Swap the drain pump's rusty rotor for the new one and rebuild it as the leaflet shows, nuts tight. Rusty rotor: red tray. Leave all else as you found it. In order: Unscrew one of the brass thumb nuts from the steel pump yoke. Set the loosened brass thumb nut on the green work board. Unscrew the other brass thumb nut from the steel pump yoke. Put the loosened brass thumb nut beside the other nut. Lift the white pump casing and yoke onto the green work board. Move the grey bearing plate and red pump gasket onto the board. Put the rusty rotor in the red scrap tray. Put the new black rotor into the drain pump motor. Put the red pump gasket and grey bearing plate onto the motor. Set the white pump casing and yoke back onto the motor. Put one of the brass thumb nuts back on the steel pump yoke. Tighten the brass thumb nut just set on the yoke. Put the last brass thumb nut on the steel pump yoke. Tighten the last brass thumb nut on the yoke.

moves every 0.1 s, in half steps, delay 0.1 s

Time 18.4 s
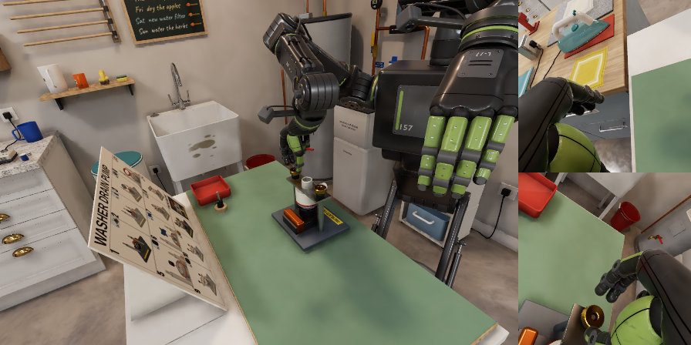C529 R511582402500600501468499595037t515521624i524574625m506574625r490540566l479539559e515511449 L555548331500600500563500577096t515512623i521394624m504394625r487393622l472396602e632542331

R504510502t500506500i500495500m500496500
R503520504t500505500e499504493
R503520504i500495500m500495500e502500492
R504512502t500503500i500495500m500496500e504500493
R504506502500498500500t500503500i500495500m500496500e502502496
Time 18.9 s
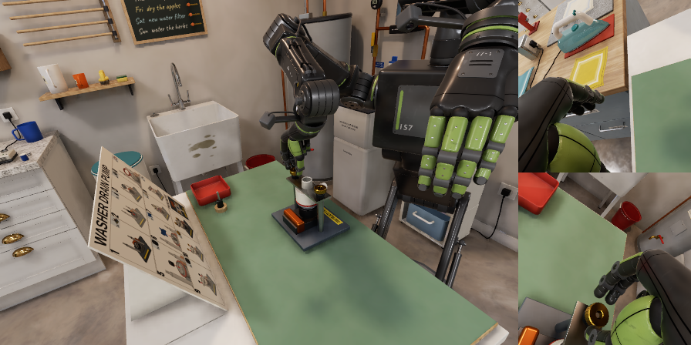C529 R512585402500600500468500595030t515524624i524569625m506570625r490540566l479539559e515511448 L555548331500600500563500577096t515512623i521394624m504394625r487393622l472396602e632542331

R502502501500496500500t500503500i500495500m500495500e501500498
R501498503500494500500t500498500i500495500m500496500
R501498503500494500500i500495500m500495500
R501498503500494500500i500495500m500495500
R502498501500488500500i500500499m500495500
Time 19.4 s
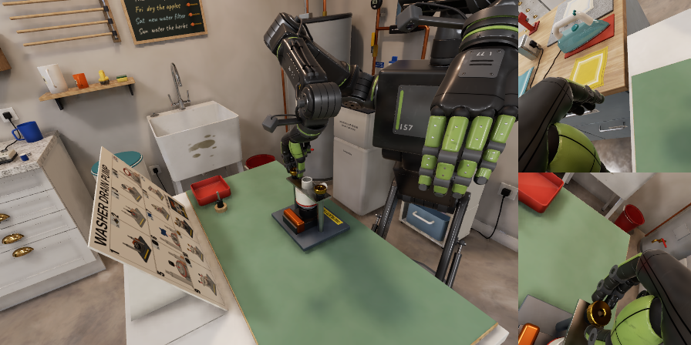C529 R512586403500600501464499593024t515524624i524562626m506563625r490540566l479539559e515511448 L556548331500600500563500577096t515512623i521394624m504394625r487393622l472396602e632542331

R502498501500470500500i500501500m500495500
R503498499497450501500t500505499i499496499m500498499
R503498499497420501500t501513497i499492498m500496497r500500498l500500498
R502498501499394502500t502519496i498488497m500493496r500500497l501500497e490492553
R502496501499380502500t502520495i498487496m500492496
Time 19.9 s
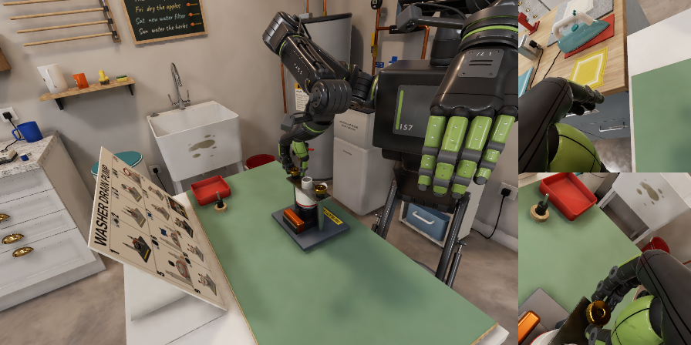C529 R512587403500600500432500573019t515526624i524562626m506559625r490540565l479539559e514510453 L556548331500600500563500577096t515512623i521394624m504394625r487393622l472396602e632542331

R504496500499376502500i498486495m499491496r500500497l501501497e462522591
R504496500499378502500t501518494r500500497
R504494500497380501500i497484495l500500498
R506494501497384501500m500491496r500500497l500500498
R508494502498388504500
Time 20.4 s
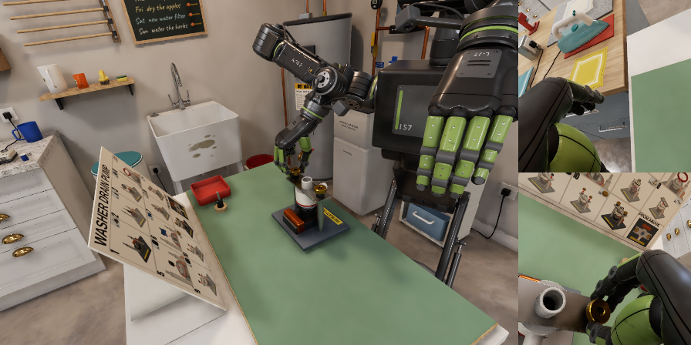C529 R511587402501600501404501472016t515529624i525562626m505559625r491540561l479540555e505517478 L555548331500600500563500577096t515512623i521394624m504394625r487393622l472396602e632542331

R508492502498396504500t501517495i497484494r500501497l500501498
R508492502497404501500e494564574
R507494504497410501500e497556555
R507492504497414501500i497483494r499501499l500501499e495554534
R504492505500414500500e491550513
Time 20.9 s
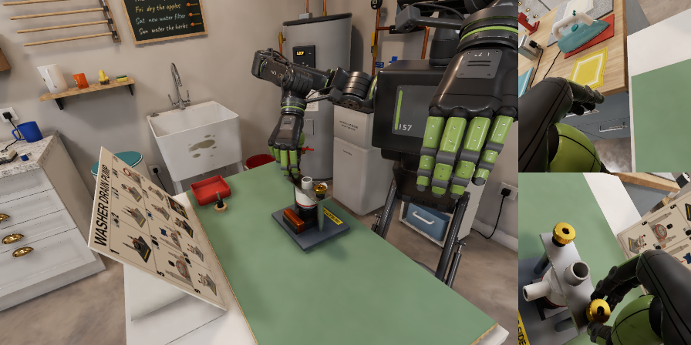C529 R511587402499600501466500406016t515530624i525563626m506560625r491541557l479541552e501535500 L555548331500600500563500577096t515512623i521394624m504394625r487393622l472396602e632542331

R504492505500412500500e486546497
R503492506500412500500t503516495m500489495r500502499e481546476
R503492506500410500500e479542459
R503494506501400498500e478530440
R502494508503390499500
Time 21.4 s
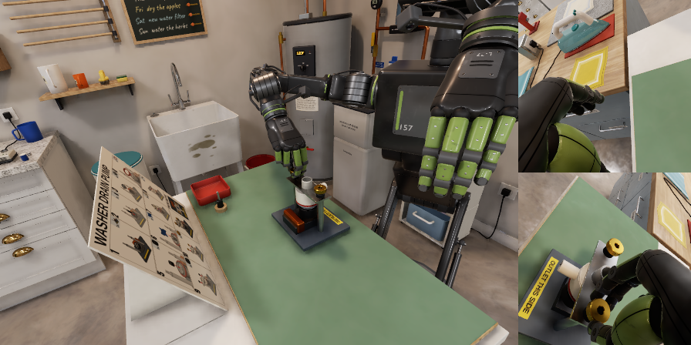C529 R512587402498600500546501411017t515530624i525563627m506561626r490543556l478542551e498547497 L555548331500600500563500577096t515512623i521394624m504394625r487393622l472396602e632542331

R502494508502386501500
R502494508502382501500e490494397
R501496510503380499500e498484390
R500496509504380502500e506484392
R498496508504386502500t506516495m499488494e511490399
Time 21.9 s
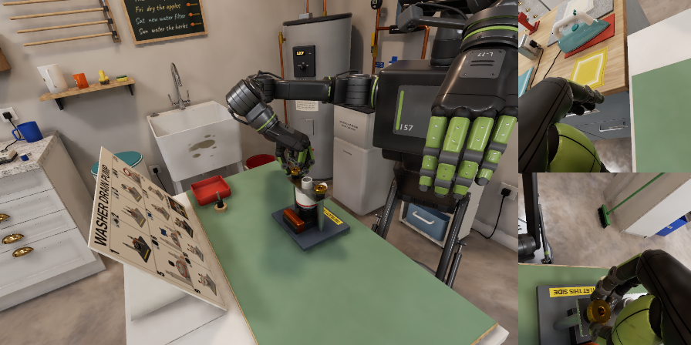C529 R512587401500600499600500496017t513529624i525562626m507561626r490543556l478542551e494548473 L556548331500600500563500577096t515512623i521394624m504394625r487393622l472396602e632542331

R498496508504398502500e516480420
R498496508504406502500e525440436
R496498507503398504500t506518495m500490496e539404444
R494496506501392503500e545404449
R494496506501424503500e533442468
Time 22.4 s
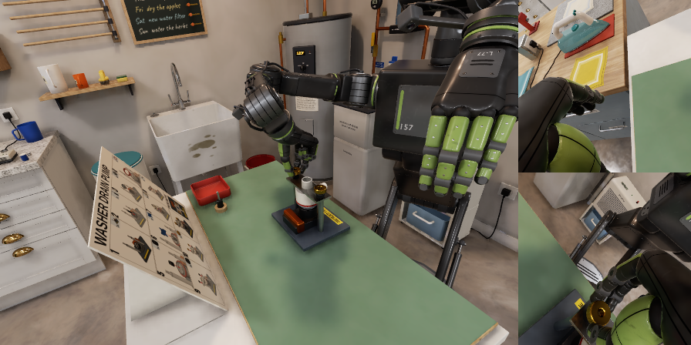C529 R513587402500600499559500580017t514528624i525560626m506559625r490543556l478542551e499536454 L556547331500600500563500577096t515512623i521394624m504394625r487393622l472396602e632542331

Re515478485
R494498503502496501500
Rt504520494m499493497
R499498502500500500500
hold
